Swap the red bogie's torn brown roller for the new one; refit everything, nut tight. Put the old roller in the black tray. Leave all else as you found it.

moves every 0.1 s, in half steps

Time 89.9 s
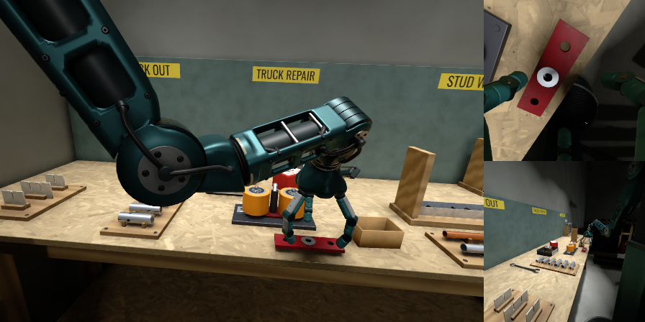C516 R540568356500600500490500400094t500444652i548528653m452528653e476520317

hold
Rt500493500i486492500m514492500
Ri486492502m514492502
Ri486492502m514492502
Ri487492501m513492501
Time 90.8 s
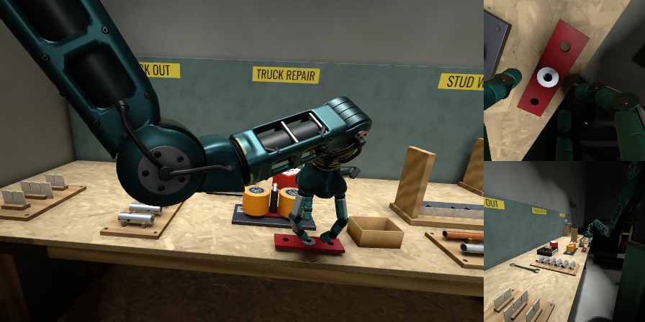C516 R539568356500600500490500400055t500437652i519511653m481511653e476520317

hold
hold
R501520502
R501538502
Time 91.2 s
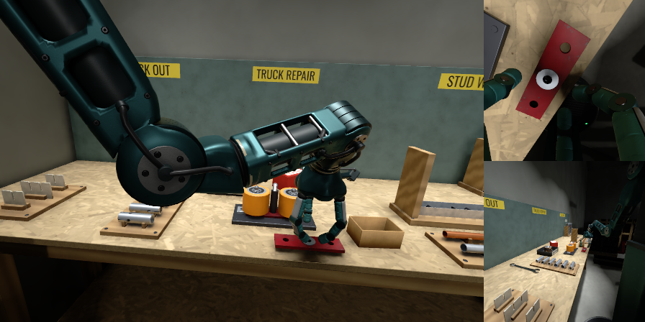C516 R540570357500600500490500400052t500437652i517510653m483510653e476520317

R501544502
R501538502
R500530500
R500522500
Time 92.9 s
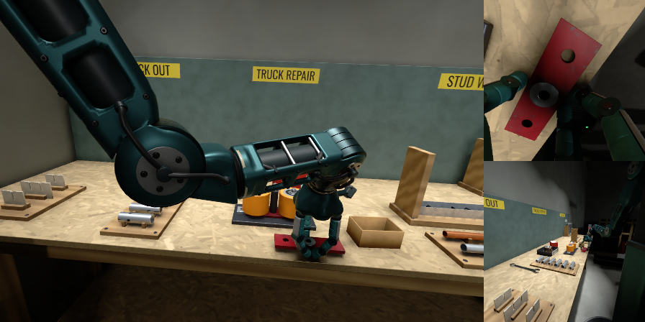C516 R540579357500600500490500400032t500444653i508504653m493504653e476520317

Rt500525496i475486480m525486480
Rt500538491i464479464m536479464
Rt500539489i462478460m537478460
Rt500540488i462478460m538478459
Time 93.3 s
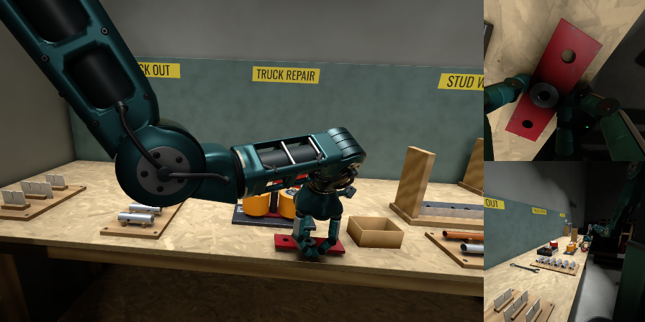C516 R540579357500600500490500400025t500449652i505503651m495503652e476520317

hold
hold
hold
R500484500
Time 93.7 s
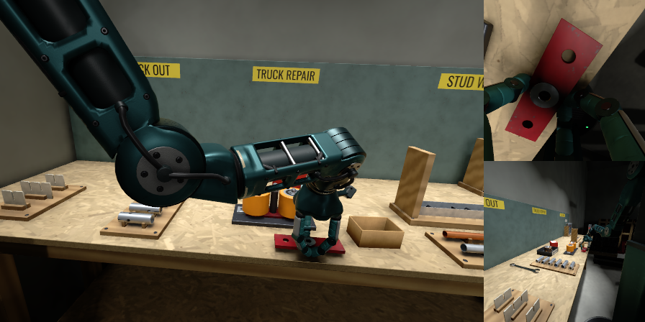C516 R540579357500600500490500400025t500449652i505503651m495503652e476520317

R500466500
R501442502
R500422500
R500402503
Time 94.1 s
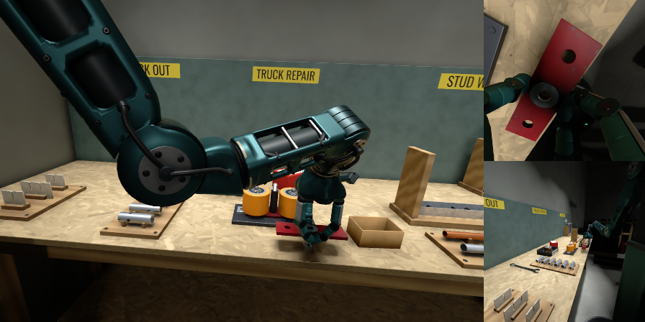C516 R540568357501600500490500400025t500449652i505503651m495503652e476520317

R493396511
R481414539
R466440572
R455468594
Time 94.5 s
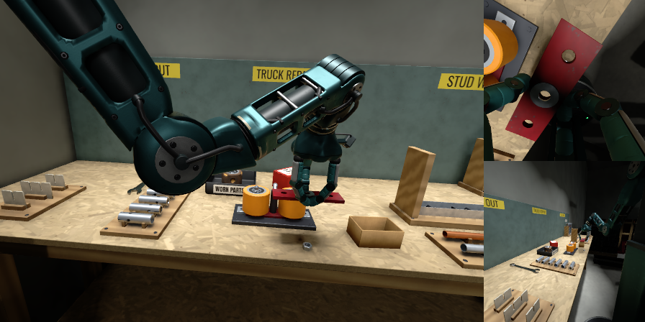C516 R536551365500600500490500400025t500449652i505503651m495503652e478518322

R453486601
R455500594
R461506581
R471512560
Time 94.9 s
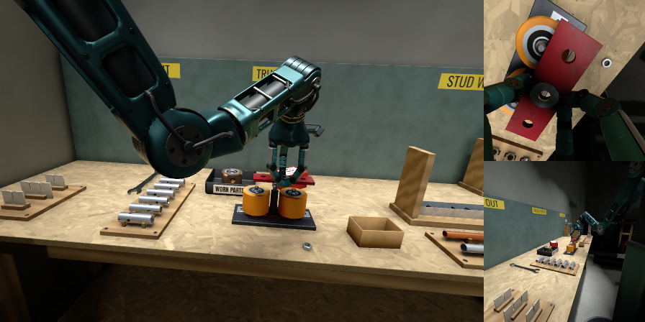C516 R527551384500600499490499400025t500449652i505503651m495503652e475516331

R482514538
R493510516
hold
hold
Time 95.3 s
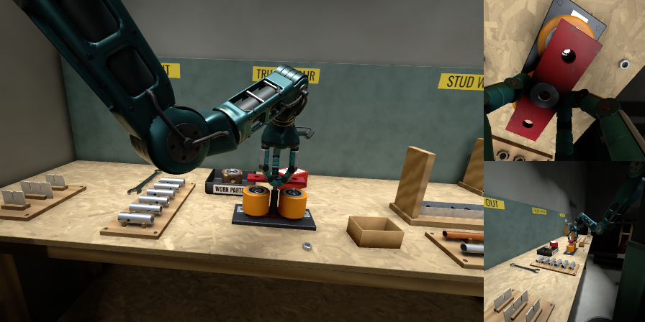C516 R524553390500600499490499400025t500449652i505503651m495503652e474516333

R500496497503500500500
hold
hold
R500506500503500500500
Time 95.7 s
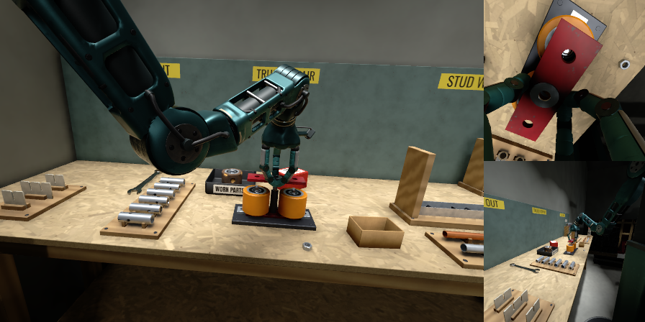C516 R525553390500600500490500400025t500449652i505503651m495503652e474516332

R500516503504498502500
R500520500
R500516500
R500514500
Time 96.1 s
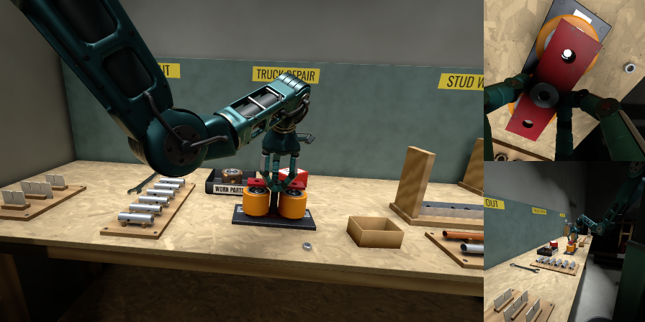C516 R525557390499600502491501400025t500449652i505503651m495503652e474517331

R498514501
R497516500
R499514498
hold
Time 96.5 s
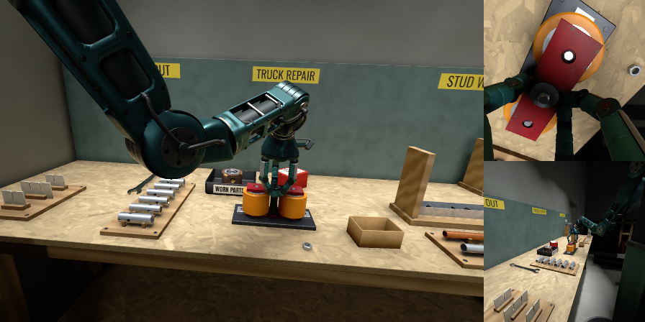C516 R525561390499600502491501400025t500449652i505503651m495503652e473517331

hold
R500502500t500514498i475486479m525485478
Rt500477499i509505501m491505500
Rt500473497i510506501m490506501
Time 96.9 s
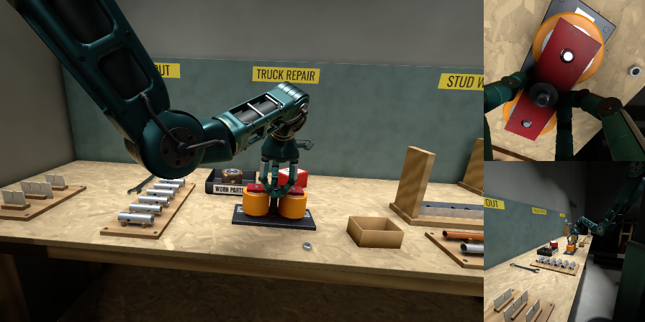C516 R525561390499600502491502400036t500438653i507504651m493504651e473517331

Rt500470494i511506501m489507501
Rt500497499
Rt500511503
Rt500515504
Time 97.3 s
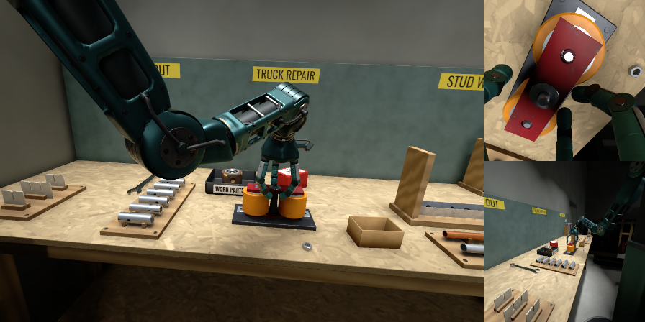C516 R525561390499600502491502400055t500430651i516509652m483510652e473517331

Rt500509502
hold
Rt500502500
hold
hold
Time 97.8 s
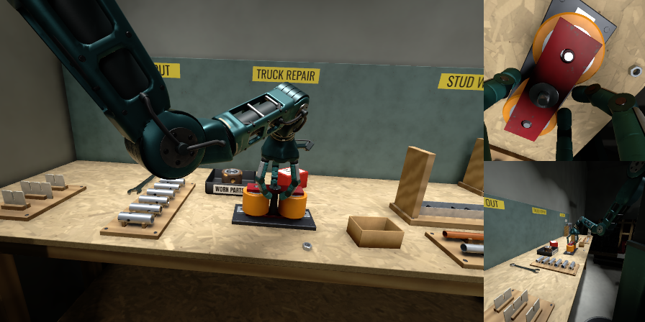C516 R525561390499600502491502400052t500436652i517510652m483510652e473517331

R500486500
R500472500
R500458500497500500500
R500452500
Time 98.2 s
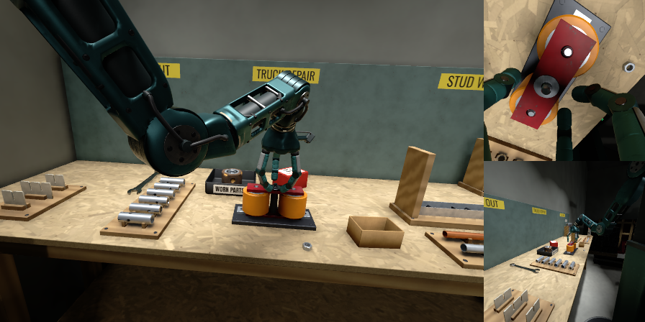C516 R525556390499600501491501400051t500436652i517510652m483510652e474517332

R500458500499500498500
R500470500499500498500
R500484500
hold
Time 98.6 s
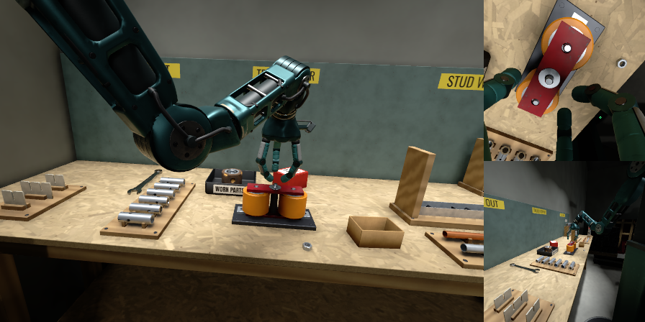C516 R525549390500600500491500400051t500436652i517510652m483510652e475515333

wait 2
Rt500499500i503502501m497502501
Rt500494501i517510505m484509505
Rt500489502i532519506m468519506
Rt500485501i541523503m460523503
